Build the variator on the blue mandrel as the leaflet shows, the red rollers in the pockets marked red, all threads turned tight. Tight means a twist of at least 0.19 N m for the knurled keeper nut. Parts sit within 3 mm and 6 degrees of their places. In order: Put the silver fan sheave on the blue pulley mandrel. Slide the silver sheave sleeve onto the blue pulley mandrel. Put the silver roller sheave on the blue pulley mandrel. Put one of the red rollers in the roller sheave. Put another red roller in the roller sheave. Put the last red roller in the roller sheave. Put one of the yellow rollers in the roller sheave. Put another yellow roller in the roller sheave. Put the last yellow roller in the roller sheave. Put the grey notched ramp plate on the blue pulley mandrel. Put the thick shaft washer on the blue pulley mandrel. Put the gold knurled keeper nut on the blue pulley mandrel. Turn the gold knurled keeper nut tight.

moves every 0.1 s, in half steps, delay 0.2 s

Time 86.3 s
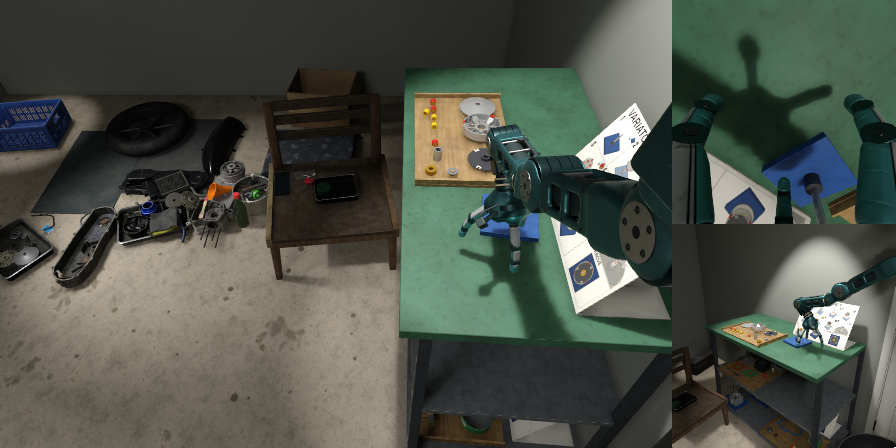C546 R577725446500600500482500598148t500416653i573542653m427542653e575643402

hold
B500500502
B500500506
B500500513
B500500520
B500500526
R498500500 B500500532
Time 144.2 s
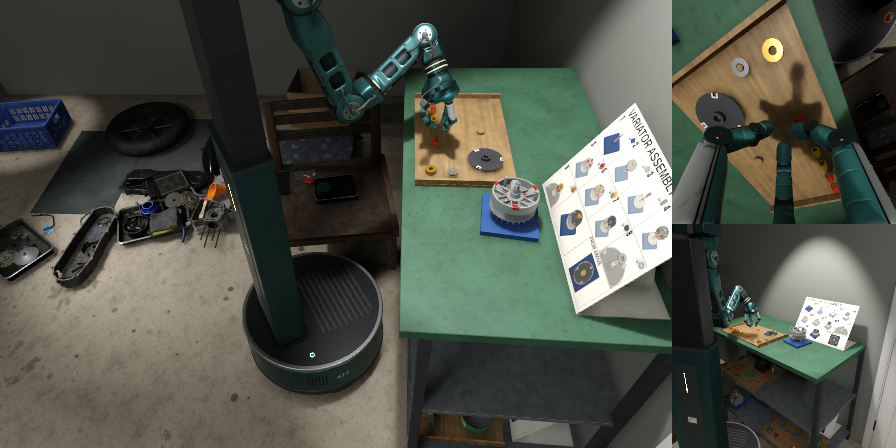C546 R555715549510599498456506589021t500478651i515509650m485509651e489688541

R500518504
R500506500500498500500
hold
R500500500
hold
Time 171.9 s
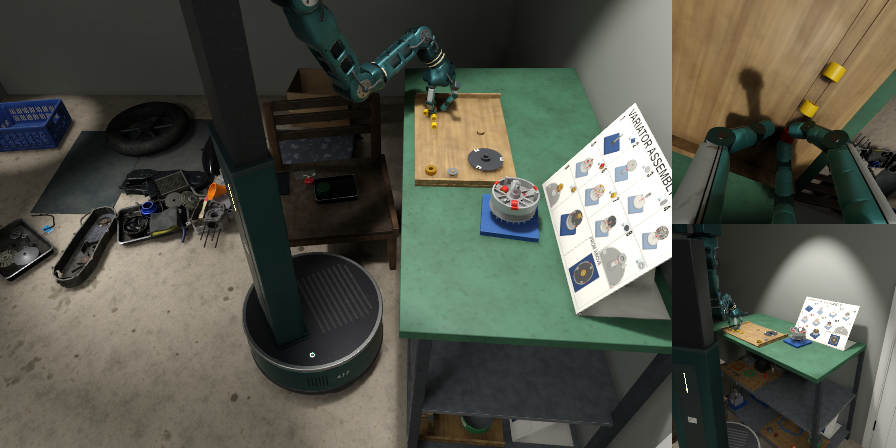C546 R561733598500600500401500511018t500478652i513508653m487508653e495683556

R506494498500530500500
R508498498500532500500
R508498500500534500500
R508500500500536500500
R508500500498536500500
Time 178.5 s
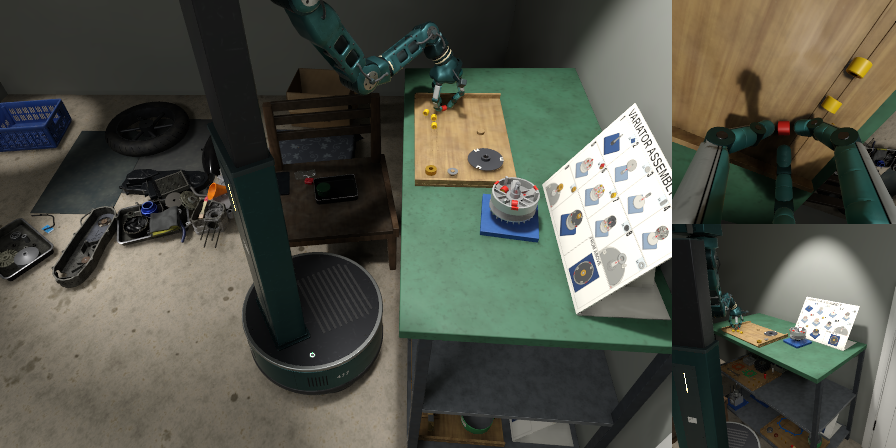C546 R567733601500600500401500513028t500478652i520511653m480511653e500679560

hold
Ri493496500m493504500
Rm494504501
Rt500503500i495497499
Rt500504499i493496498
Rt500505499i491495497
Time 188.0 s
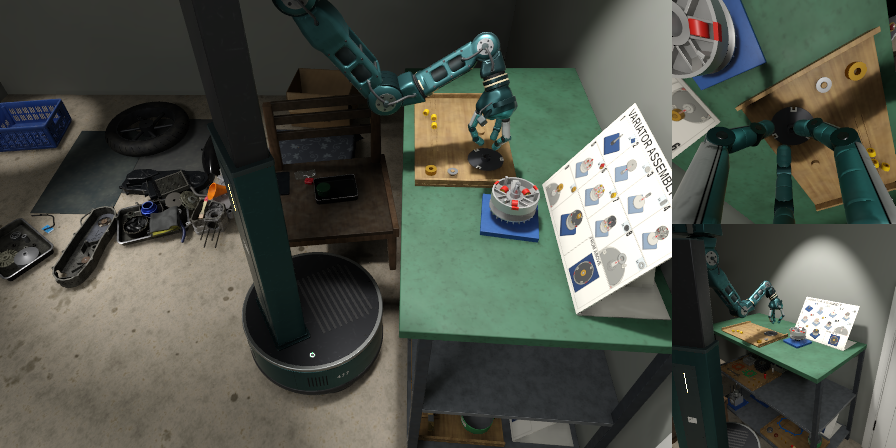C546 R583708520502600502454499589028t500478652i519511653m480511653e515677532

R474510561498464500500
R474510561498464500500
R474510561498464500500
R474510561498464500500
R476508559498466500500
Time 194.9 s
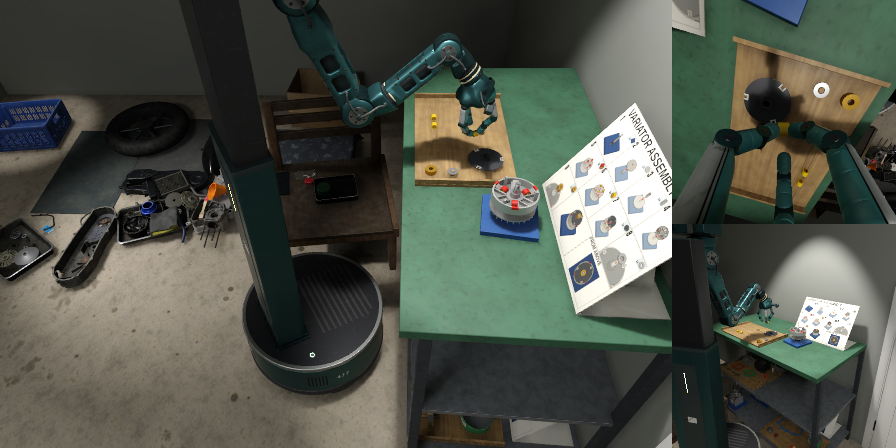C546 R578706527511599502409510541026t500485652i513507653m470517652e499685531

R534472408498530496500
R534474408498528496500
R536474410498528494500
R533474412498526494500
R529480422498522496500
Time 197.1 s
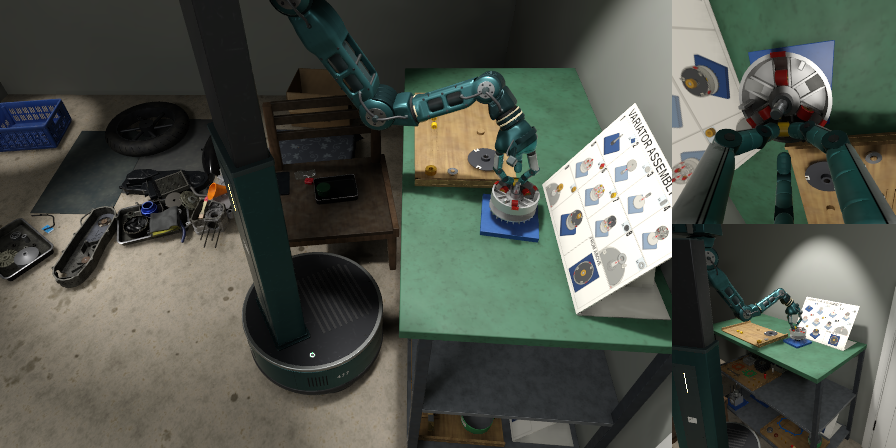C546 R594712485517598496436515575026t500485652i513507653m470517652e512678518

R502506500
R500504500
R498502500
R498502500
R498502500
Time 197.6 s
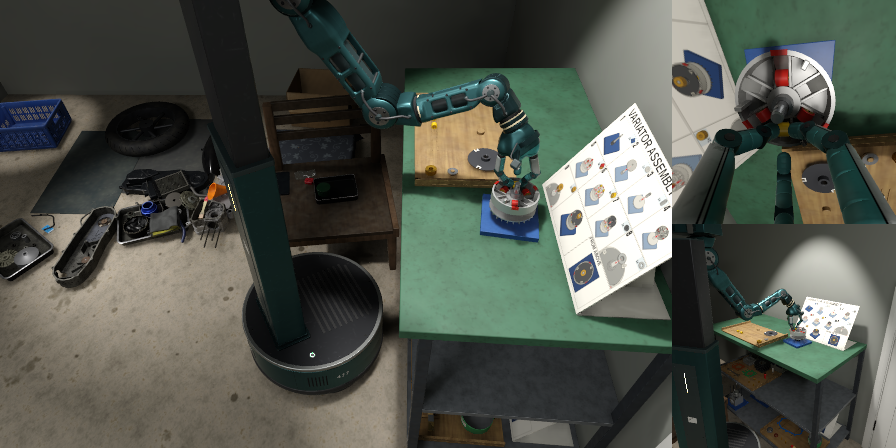C546 R594714485514599497434512574026t500485652i513507653m470517652e513677517

R498502500500500502500
R500500500502500506500
R504500500503500512500
R506502498505500518500
R508502498507500522500
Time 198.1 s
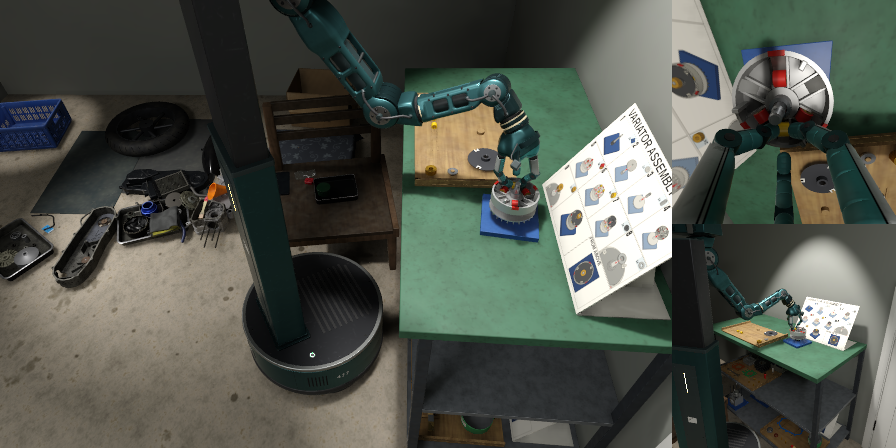C546 R594714485511599498433509574026t500485652i513507653m470517652e514677517

R508502498505500520500
R504500498503500512500
hold
hold
hold
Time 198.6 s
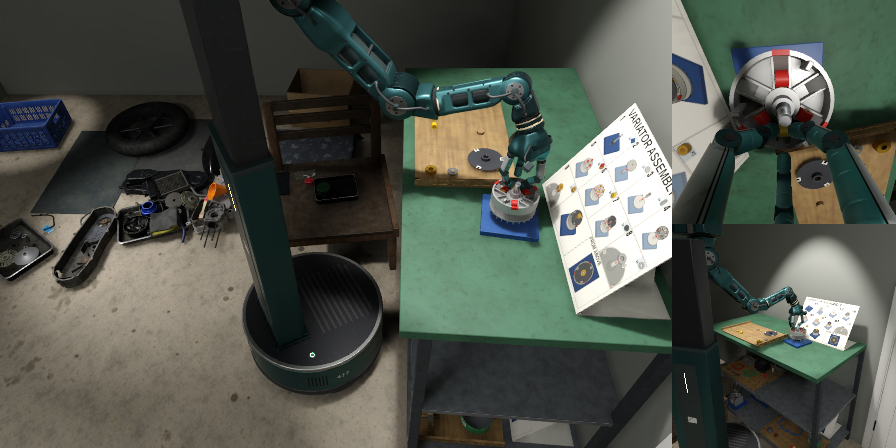C546 R595715485495600502433495574026t500485652i513507653m470517652e523668515

Rt500493500i506503500
Rt500491499i506503499
hold
Rt500495500i503502500
Rt500500501i500500501
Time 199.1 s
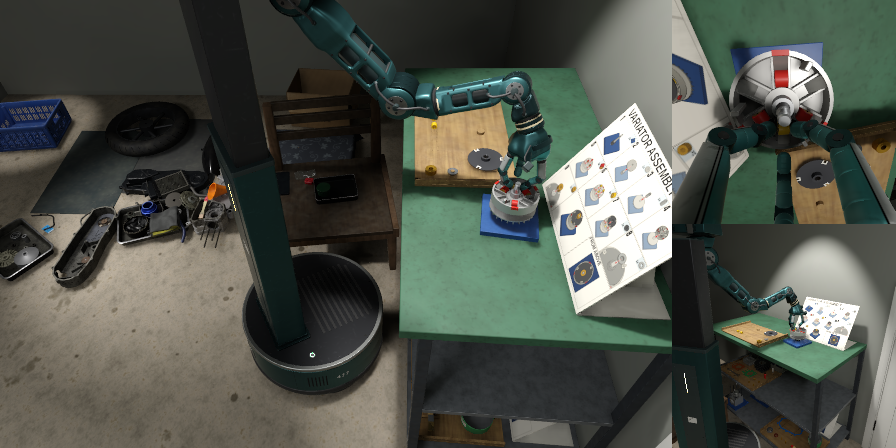C546 R595715485495600502433495574034t500479651i517510652m470517652e523669515

Rt500504502i498499501
Rt500506503i495497501
Rt500507502i497498501
Rt500502500i500500501
Rt500498498i502501500
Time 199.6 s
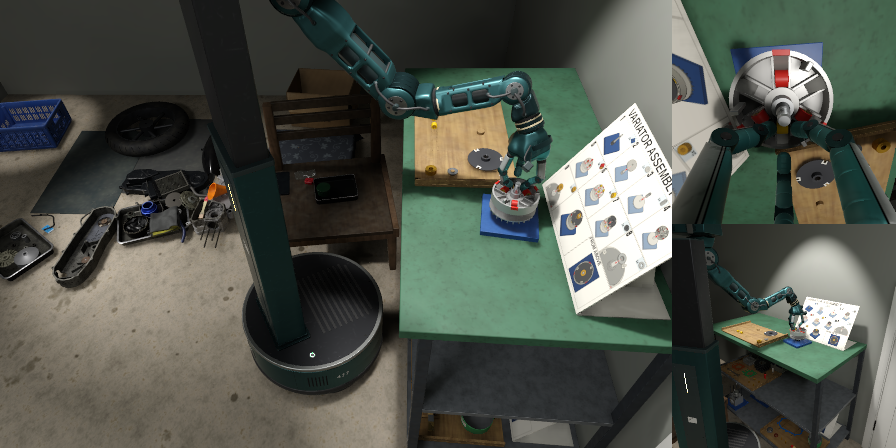C546 R595715485495600502433495574029t500483654i514508653m470517652e523669515

Rt500493498
Rt500495497
Rt500499500i501501499
R500496500t500499501i504502499m502499500
R500468500t500499502m507496500
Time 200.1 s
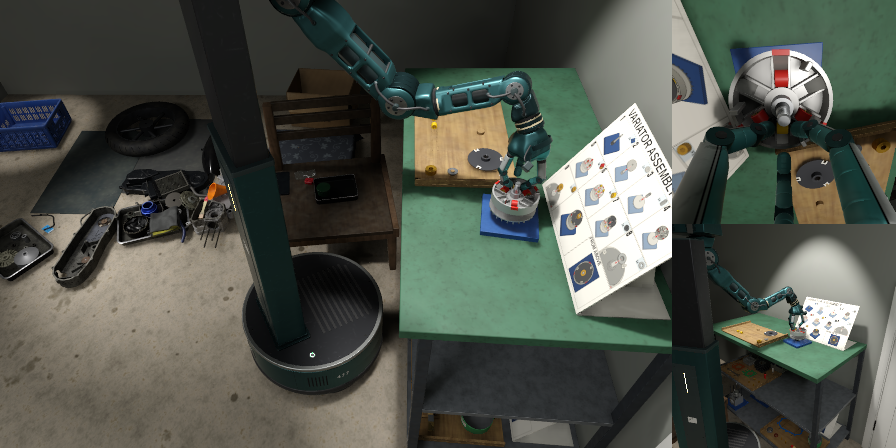C546 R595715485495600502433495574033t500479651i516509653m470517652e523669515

R500442504m510494500
R495444518500498500500t500502500i498499499m502499499
R488462535500494500500t500507497i491495496m505497497
R480488563500490500500t500499500i501500500m503498500
R473508584500488500500t500497501m504498501
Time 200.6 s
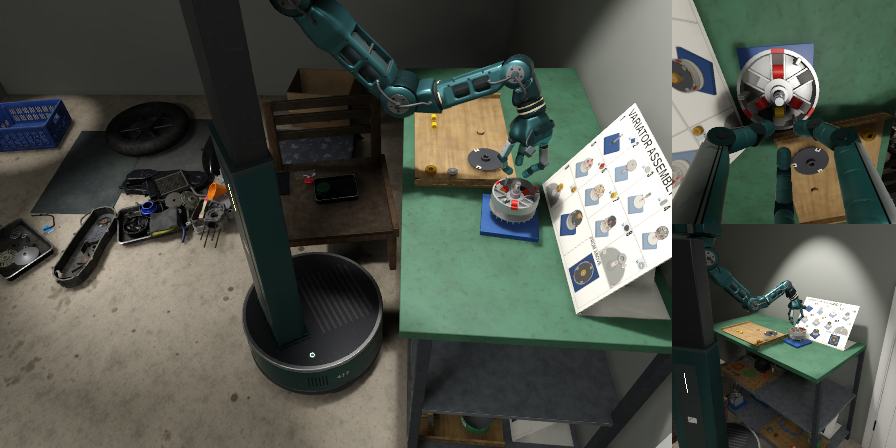C546 R594705488496600502432496573029t500479652i518510652m477514652e524668515

R468516596500486500500
R466516600500484498500
R466518600500482500500
R468518598500482500500
R468518598500482500500
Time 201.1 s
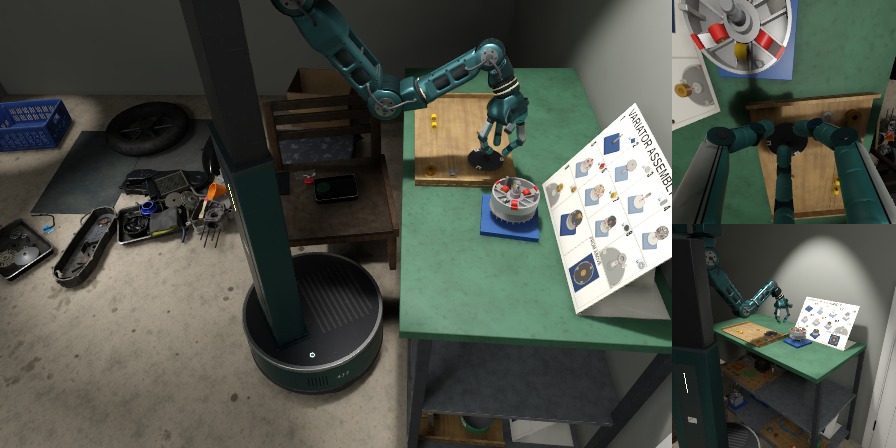C546 R585707515497600500422497562028t500478653i519511652m480511652e513678528

R466518600500480500500
R466518600502478498500
R468518600502478498500
R468518598502478500500
R466518598500476500500
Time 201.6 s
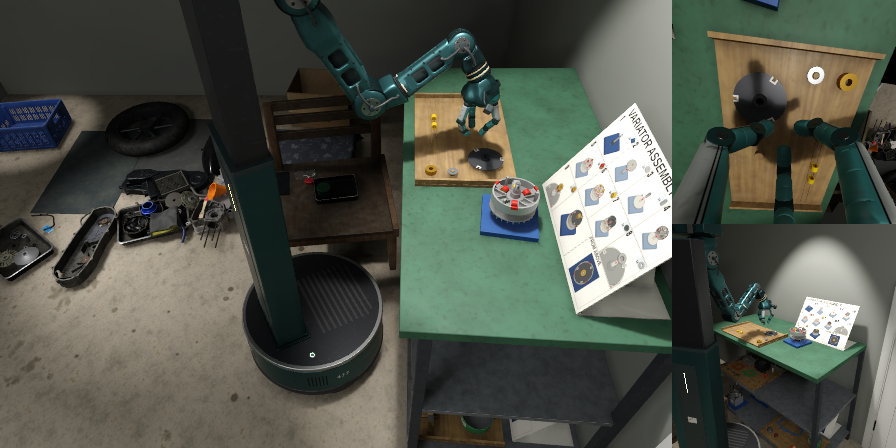C546 R575712542498600499411499546028t500478653i519511652m480511652e503684538

R468518598500476498500
R468516600502476500500
R466516600502476500500
R468516596502478498500
R471516584502480500500
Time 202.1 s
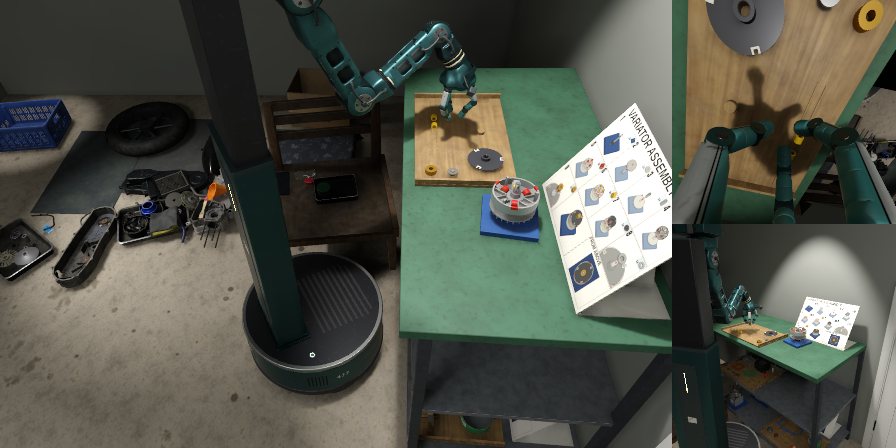C546 R566717570499600499403500524028t500478653i519511652m480511652e496685546

R478512569502484500500
R485508547502488500500
R490504529502494500500
R495502514
hold
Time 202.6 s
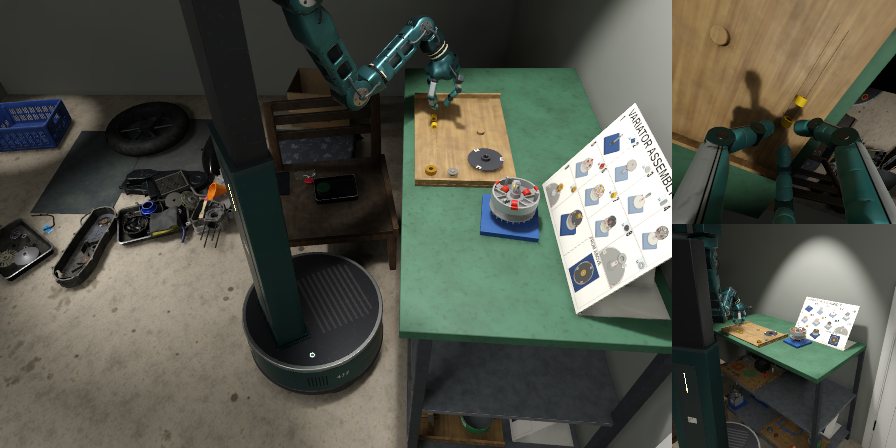C546 R560720587500600500401500511028t500478653i519511652m480511652e494685551

R500500498500498500500
hold
hold
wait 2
R500524500
R500546500
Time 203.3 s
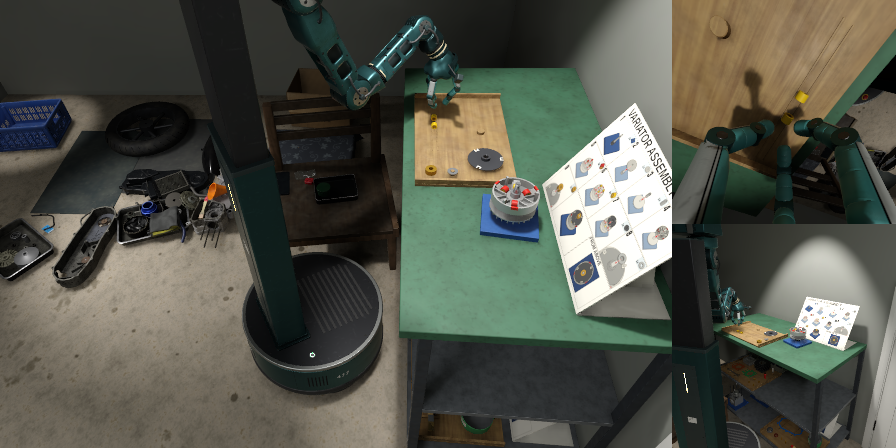C546 R560720587500600500401500510028t500478653i519511652m480511652e493685551

R500548500
R500540500
R500530500
R500522500
R500512500
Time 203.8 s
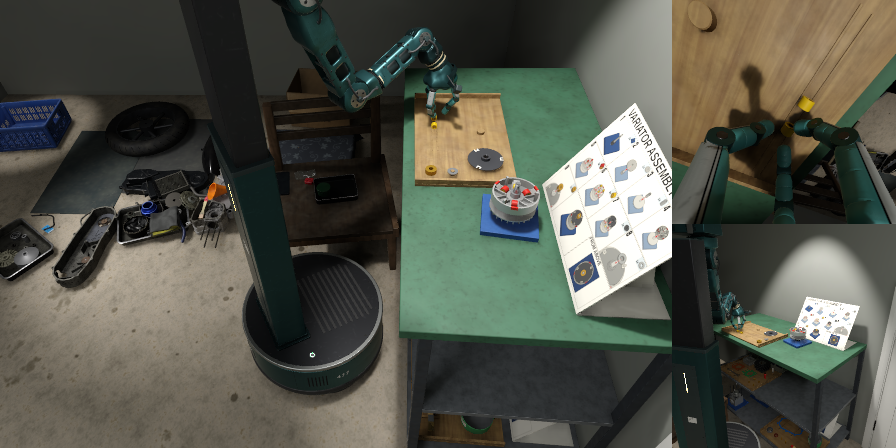C546 R560731587499600500401500510028t500478653i519511652m480511652e491686549

hold
hold
Rt500489500i494497501m506496501
hold
Rt500490500i493496500m507496500
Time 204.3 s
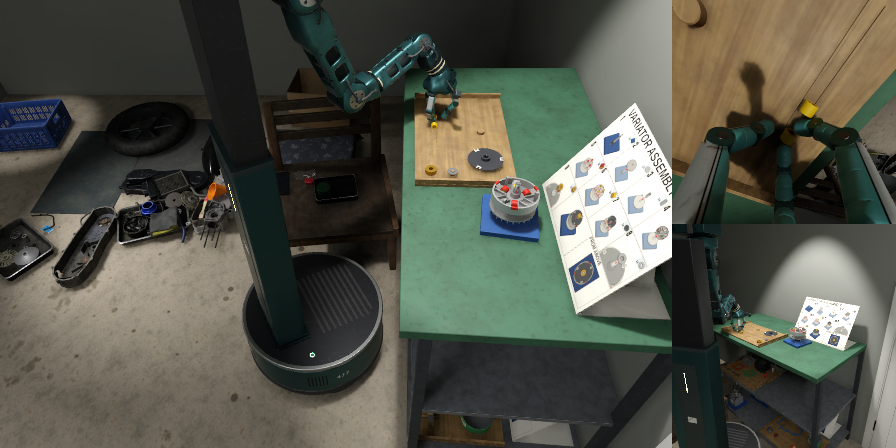C546 R560733587500600500401500510029t500475653i519511653m481511653e491686549

hold
Rt500498500m503498499
Ri496497498m504497497
Ri494497497m506496496
Ri493496497m507496496
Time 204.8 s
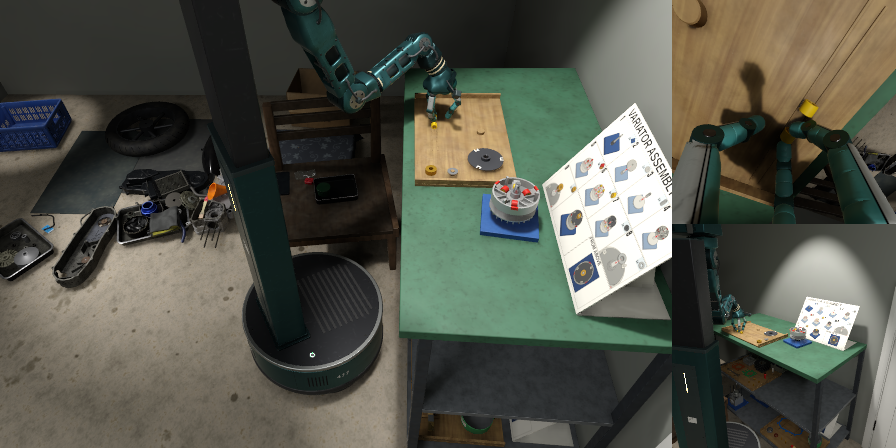C546 R560733587500600500401500510028t500465653i514508653m486508653e491686549

Ri491495496m508495496
Ri490494495
Rm509495496
hold
R500496498
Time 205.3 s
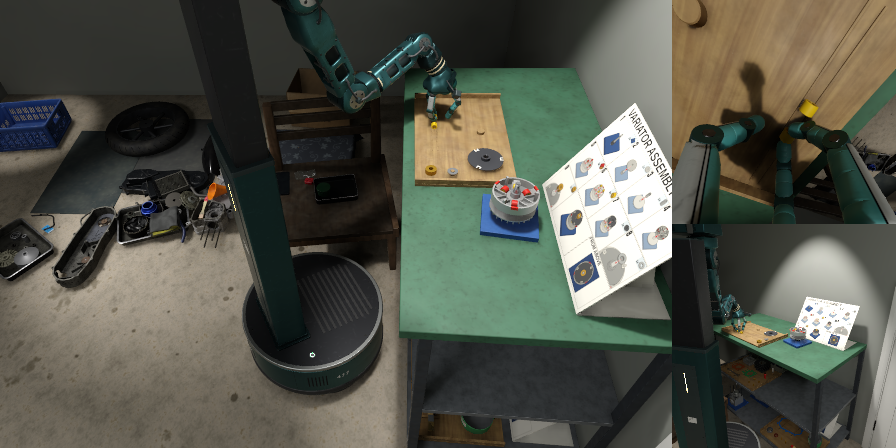C546 R560733587500600500401500510026t500465653i513507653m487508653e491686549

R502474492500502500500
R505454480500504500500
R515456457498510500500
R522468431496514500500
R529472416496518502500
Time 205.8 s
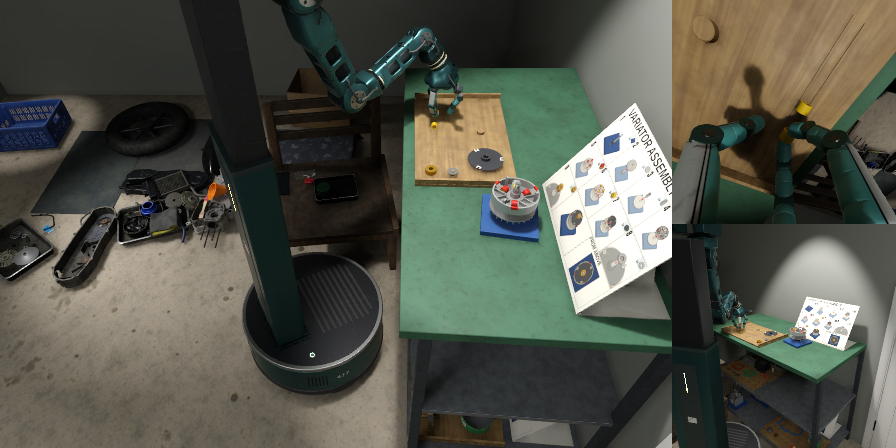C546 R561726584500600500401500513026t500465653i513507653m487508653e492686549

R532474406494520502500
R532474404494520500500
R532474406494520500500
R532474404494520502500
R532474404496520502500
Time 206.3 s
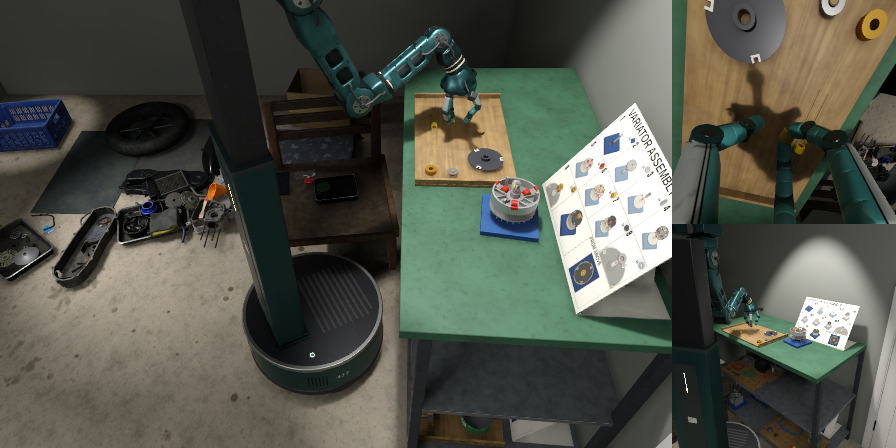C546 R569719559499600496405501530026t500465653i513507653m487508653e496686544

R532474406496520502500
R532474406494520502500
R532474404494518502500
R532474406494516502500
R532474406494516502500
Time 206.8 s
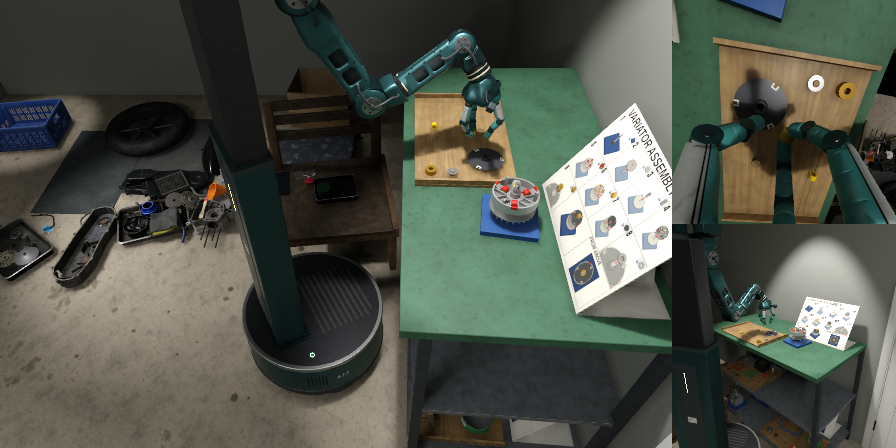C546 R578711533496600492412500548026t500465653i513507653m487508653e505683537

R532474404496516504500
R532474404496516504500
R532472404496514502500
R532472406496512502500
R532472406496512502500
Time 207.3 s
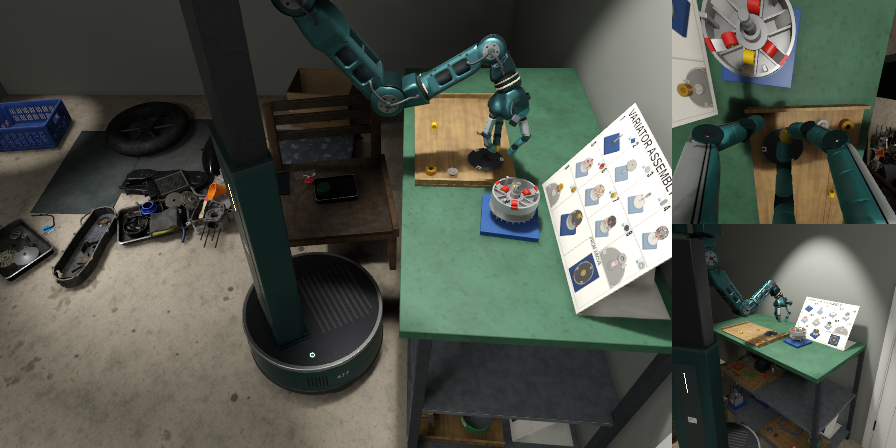C546 R588704503491599489421500561026t500465653i513507653m487508653e519674526

R532474406496512502500
R532474408496510502500
R527480418496508502500
R522488429496506502500
R515512451
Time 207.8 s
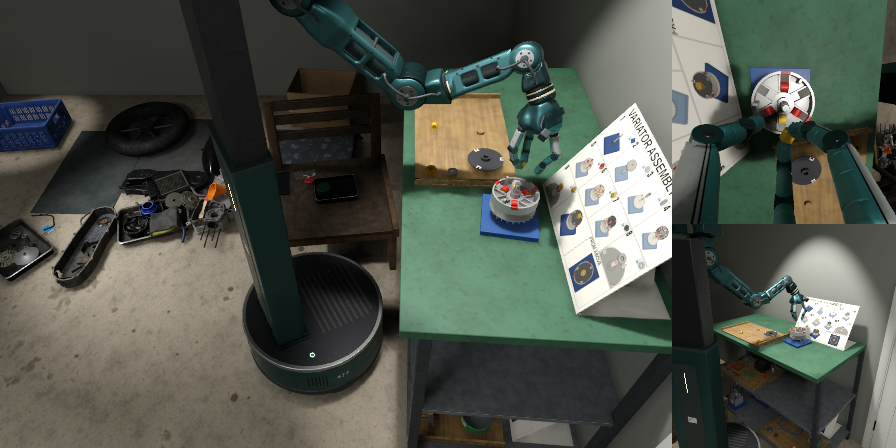C546 R597697478487598488428499569026t500465653i513507653m487508653e531661513

R510536473498502500500
R505556490
R502562498
R500554502
R500534502
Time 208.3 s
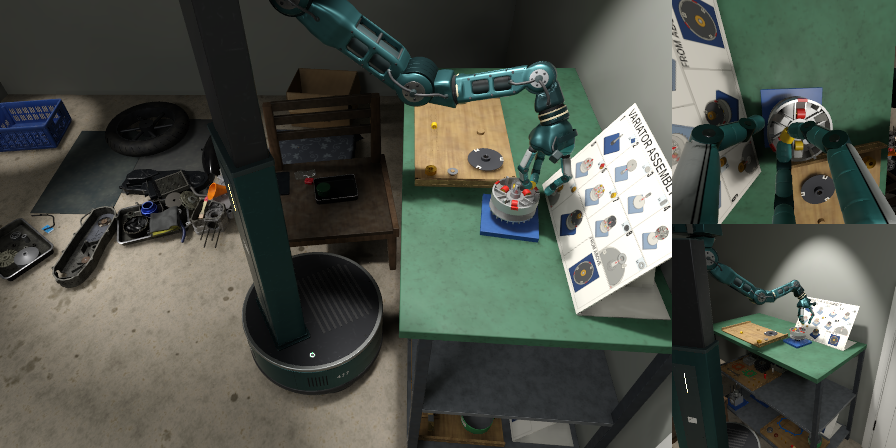C546 R599707470486598487429499571026t500465653i513507653m487508653e532658510

R500516502
hold
R498500500
hold
R500500500
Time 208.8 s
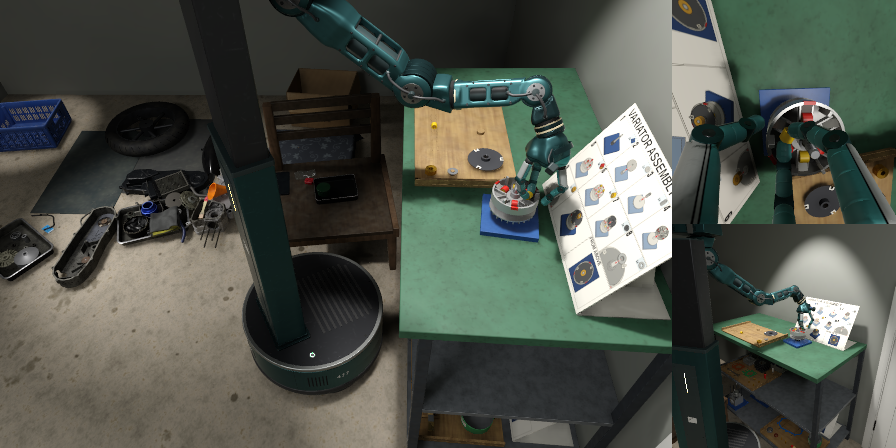C546 R599712471486598486429500571026t500465653i513507653m487508653e531658510

hold
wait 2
R500504500498506502500
R500508498496512506500
R500510498496508504500
R502506500
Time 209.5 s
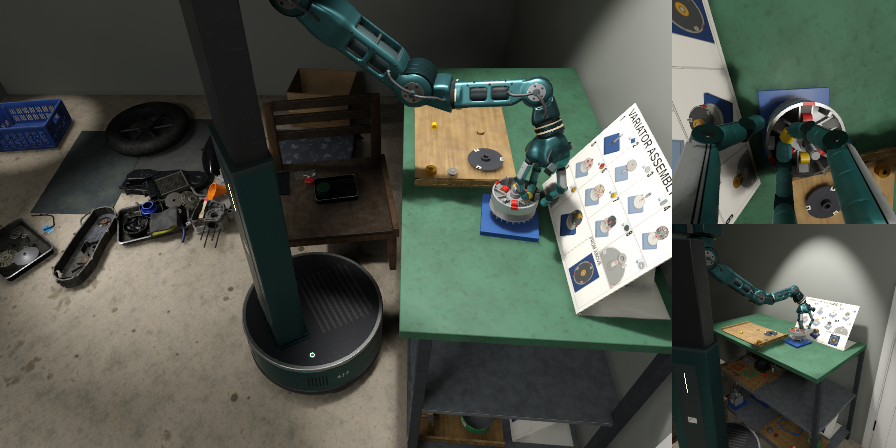C546 R599713470485598486431500573026t500465653i513507653m487508653e532658510

R500506500
hold
R500500502
hold
hold
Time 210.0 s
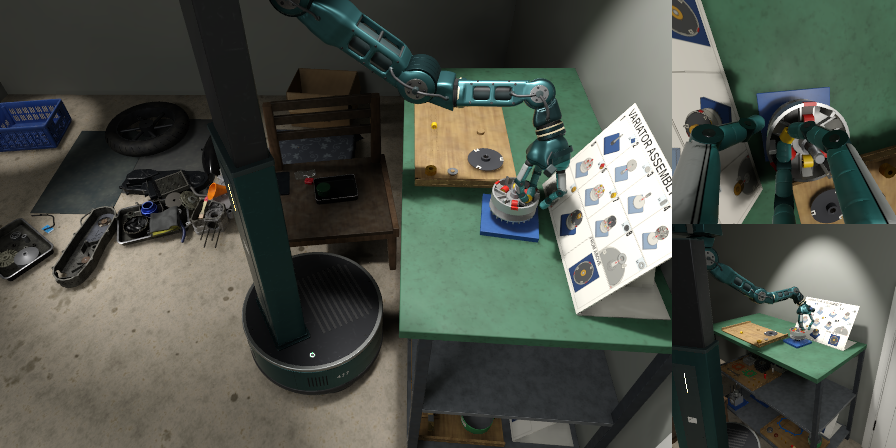C546 R599714470484597485433500574026t500465653i513507653m487508653e534656511

R500502500504500496500
R498502498509500491500
R494502496513500485500
R494502496515500483500
R494502496515500485500
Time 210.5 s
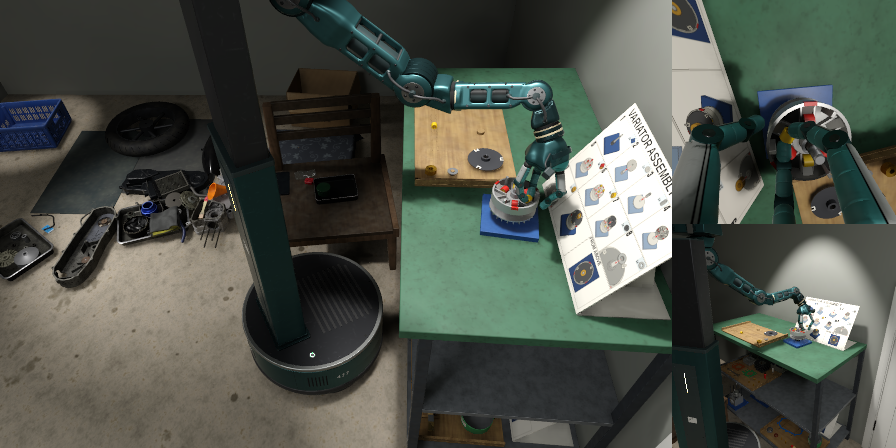C546 R599714470488599489433500574026t500465653i513507653m487507653e532658510

R496502496509500491500
hold
hold
hold
hold
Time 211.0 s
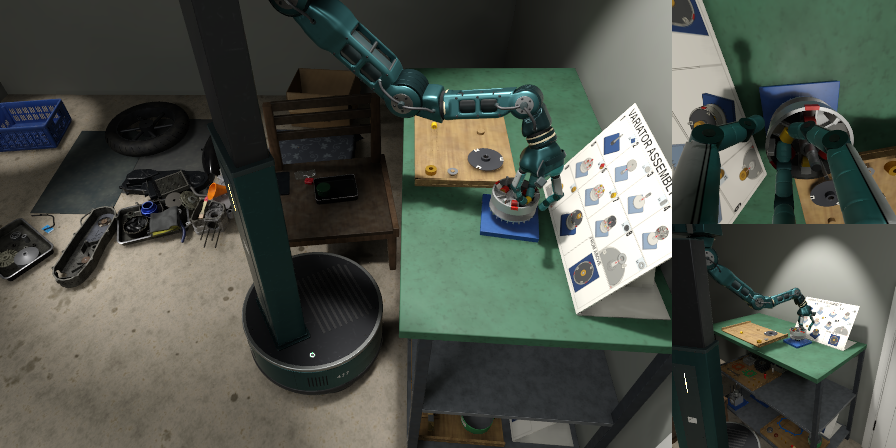C546 R599715470498600497433500574026t500465653i513507653m487507653e527663508

Ri506503500m494503500
Ri506503499m494503499
hold
Ri504502500m496502500
Ri500500501m500500501
Ri499499501m501499501
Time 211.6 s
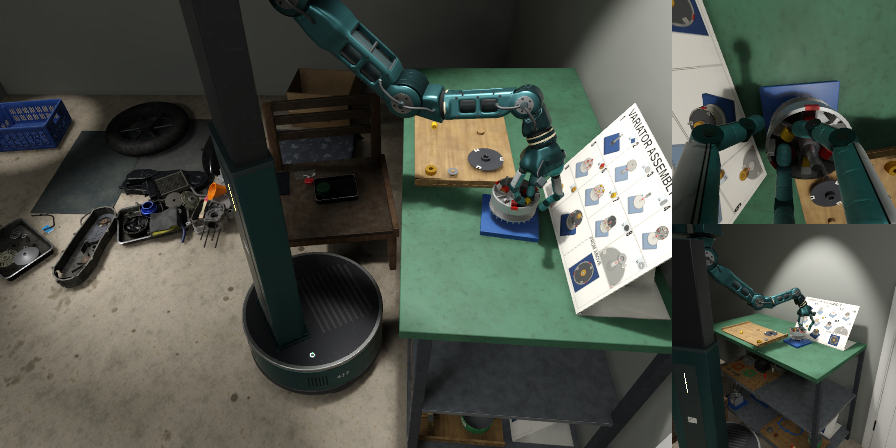C546 R599715470497600497433500574034t500465653i518510652m482511652e527663508

R500500502i497498501m503498501
Ri498499501m503498501
Ri499500500m501499500
hold
Rm499501499
Ri501501500
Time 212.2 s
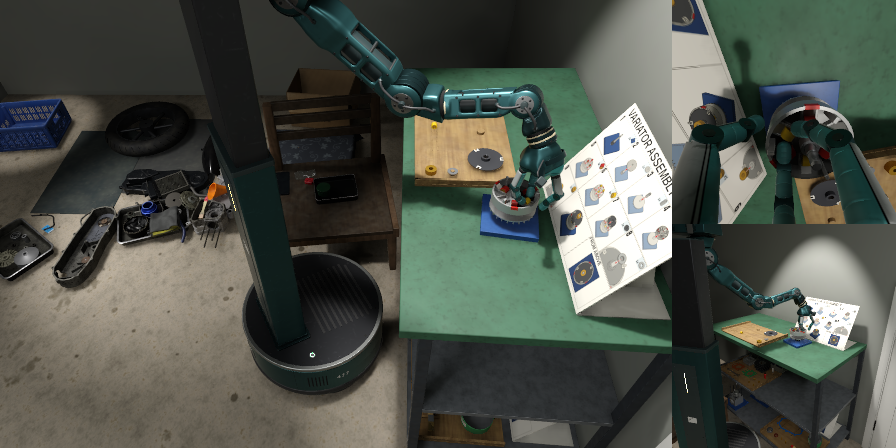C546 R599715470497600497433500574031t500465653i516509653m484509653e527663508

R500494500t500504500i503502500m497502500
R500466502t500509500
R498438506t500505500i501501499m499501500
R491434521500504500500t500505498i493496496m507496497
R483450541500506500500t500503500i501500500m499501500
R474476563500510498500t500502500i500500499m500500499
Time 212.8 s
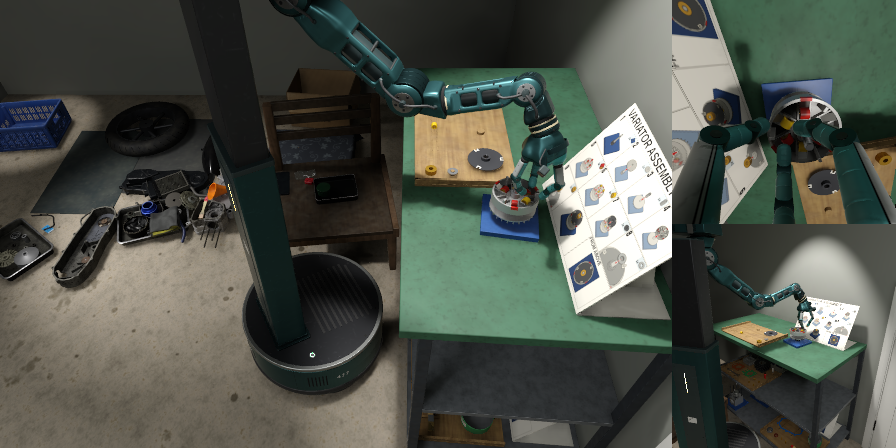C546 R598704472498600497434501575028t500472652i517510652m483510652e527663508

R467498580500512498500t500507498i495497497m505497497
R464512590500512498500t500512495i486492493m514492493
R462518594500512498500t500512495i487492493m514492493
R462520594500512498500t500497503i508505504m492505504
R462520592500510498500t500493504
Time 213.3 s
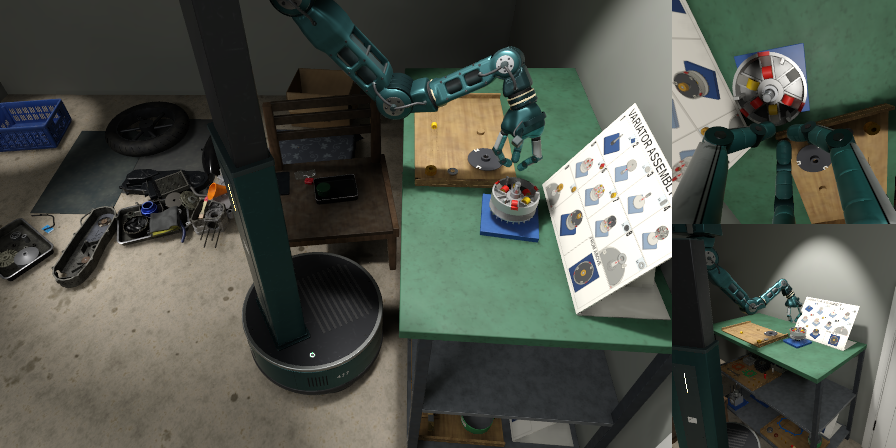C546 R589703493501600497442503582004t500484648i507504646m493504647e519673521

R462520592500508498500t500493504
R462520592500508498500
R462520592502508498500
R462520594502506498500
R462520592500506498500
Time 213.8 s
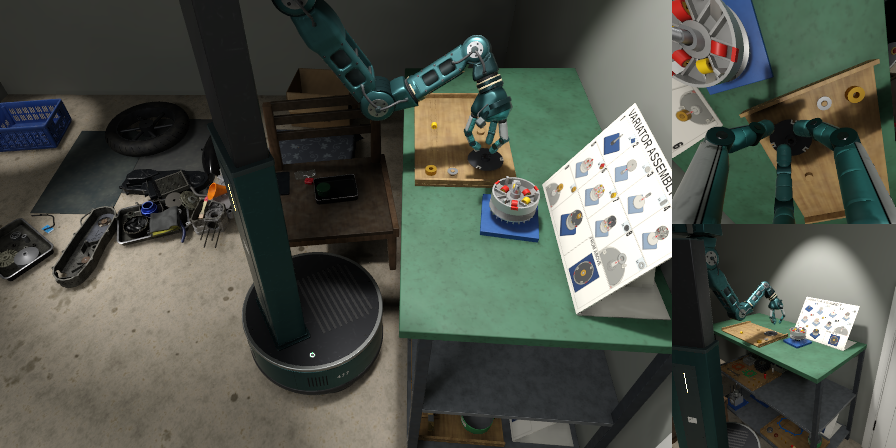C546 R578708519504600497450505586028t500477653i519511652m481511653e508681533

R462520592500504498500
R462520594502502498500
R462520592502502498500
R462518592502502498500
R462518592502500498500
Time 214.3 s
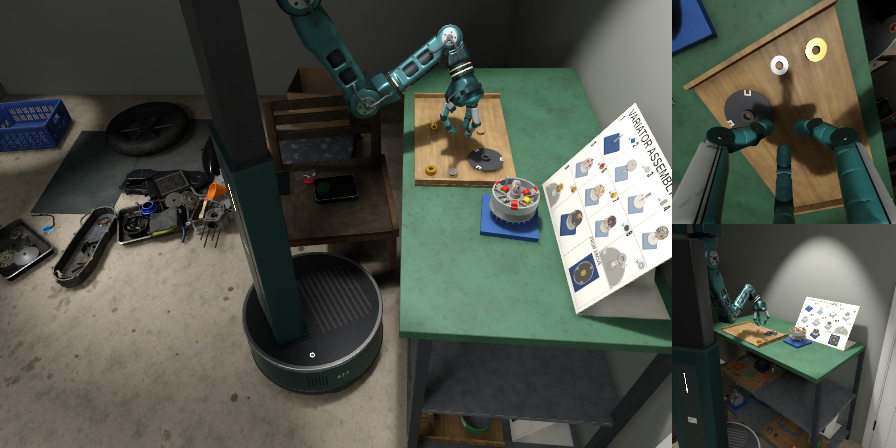C546 R569713542507600497453506588028t500477653i519511652m481511653e500684540

R464520592502500498500
R465520588502500498500
R467516578502500498500
R474512567502500498500
R483508547
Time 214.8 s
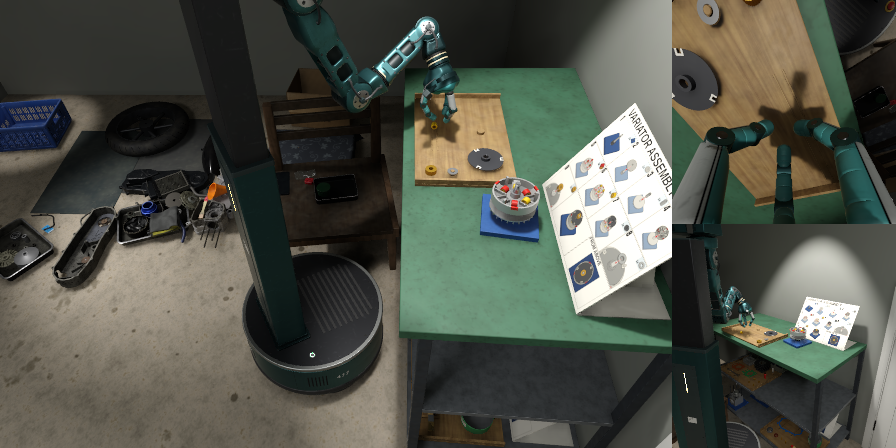C546 R559719567509600497453507588028t500477653i519511652m481511653e494685548

R488506529502500500500
R493504514
hold
hold
hold
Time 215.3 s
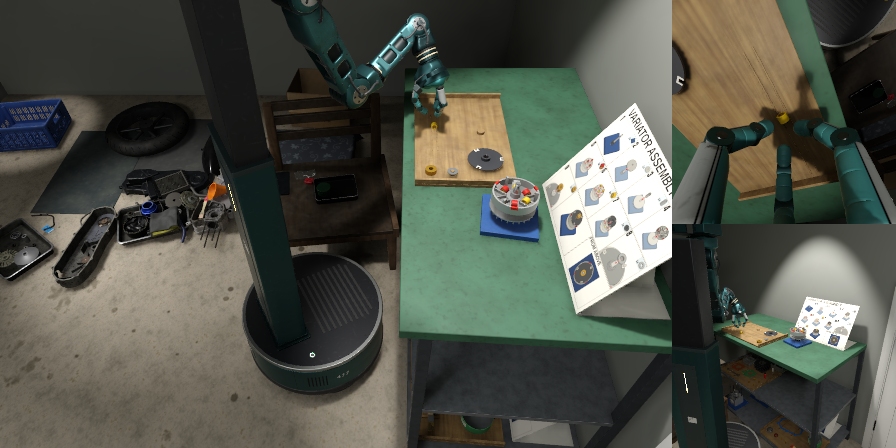C546 R555721576510599498454506588028t500477653i519511652m481511653e493685552

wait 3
R500522500
R500544500
R500548500
R500540500
R500530500
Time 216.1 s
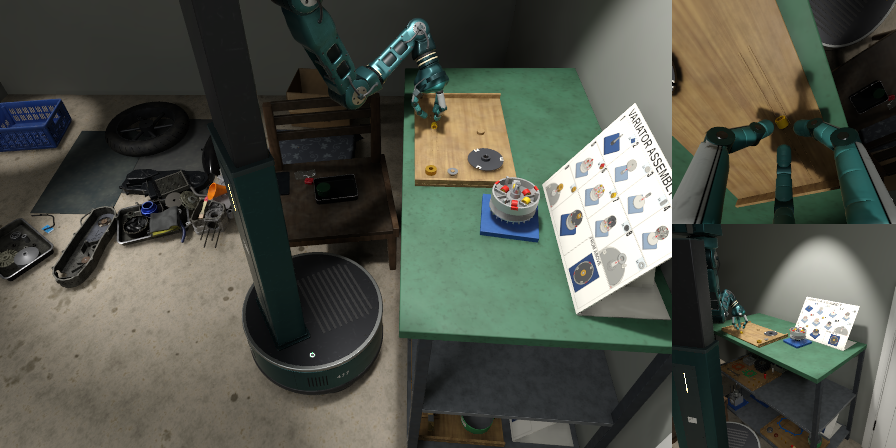C546 R555727576510599498454506588028t500477653i519511652m481511653e491685551

R500522500
hold
hold
R500500500
hold
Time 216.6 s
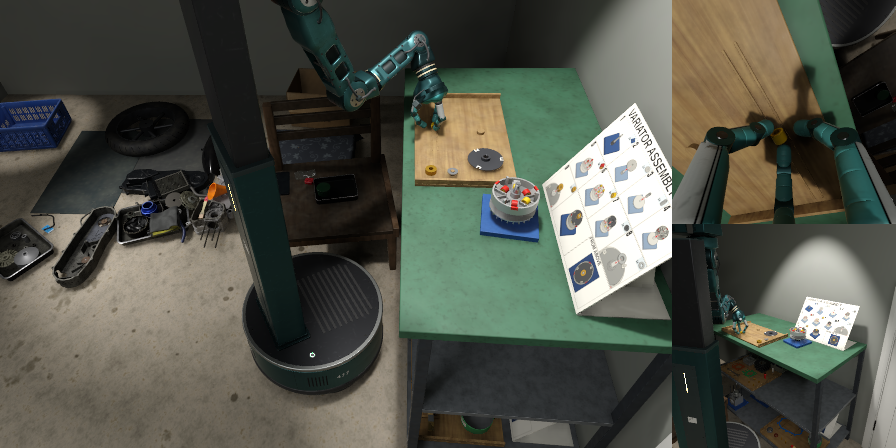C546 R555733576510599499454506588028t500477653i519511652m481511653e491686551

Rt500509500i507504500m507496500
hold
Ri507504500
Ri507504500
Rt500503499m505497498
Rt500504498m507496497
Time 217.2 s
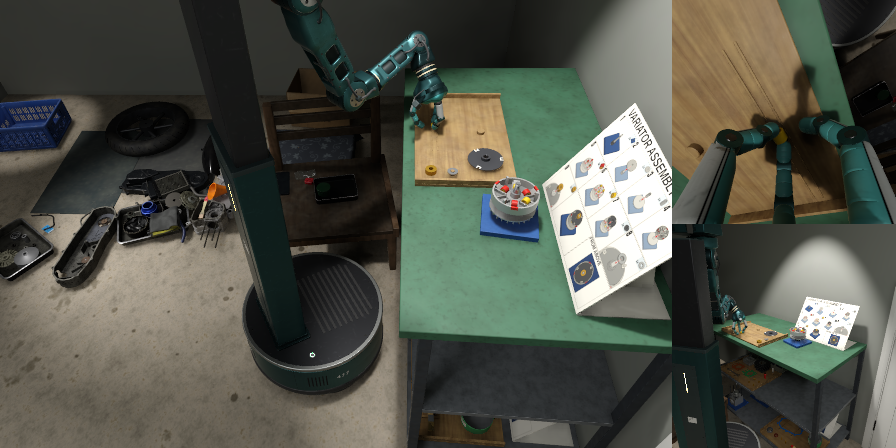C546 R555733576510599499454506588025t500485653i527516653m485508654e491686551

Rt500505497m509495496
Rt500506497m510494495
Rt500507497m511494494
Rt500508497m512493494
hold
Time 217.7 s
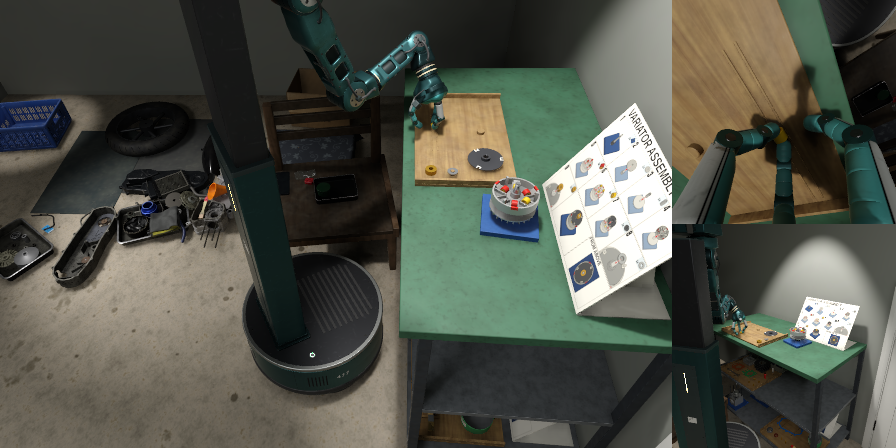C546 R555733576510599499454506588027t500485653i530518653m487508653e491686551

hold
R502474492
R505452480502498500500
R513454457502496502500
R518466433502496504500
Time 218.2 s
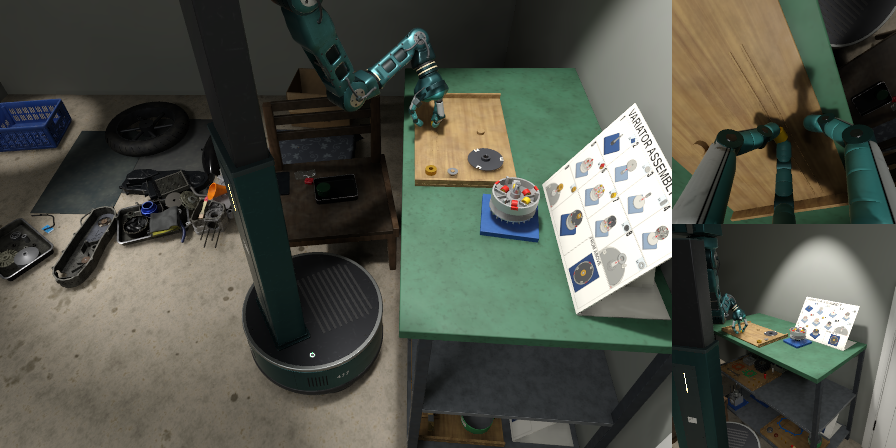C546 R555728574510599499453505588026t500485653i530518653m487507653e491686550

R523470415504496504500
R526470407504496504500
R526472405502496504500
R526472405504496504500
R526470405504494504500
